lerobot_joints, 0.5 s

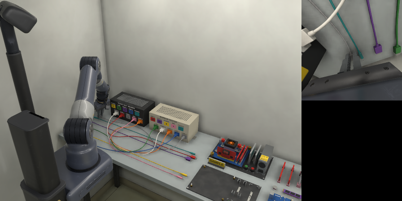R joints -30 65 66 18 41 -64, 546 334 820, 4 26 -97, -99 16 0, 11. Torso joints 543. Base. Camera -652 -841 1825, 74 47 -48, 54 -84 -1
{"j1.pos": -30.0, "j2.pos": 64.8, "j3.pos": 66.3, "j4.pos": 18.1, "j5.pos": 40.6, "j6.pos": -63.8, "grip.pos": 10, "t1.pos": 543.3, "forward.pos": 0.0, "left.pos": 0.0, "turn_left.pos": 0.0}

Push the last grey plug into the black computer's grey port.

{"j1.pos": -29.1, "j2.pos": 56.5, "j3.pos": 73.1, "j4.pos": 13.5, "j5.pos": 38.5, "j6.pos": -43.4, "grip.pos": 0, "t1.pos": 543.3, "forward.pos": 0.1, "left.pos": 0.0, "turn_left.pos": 0.0}
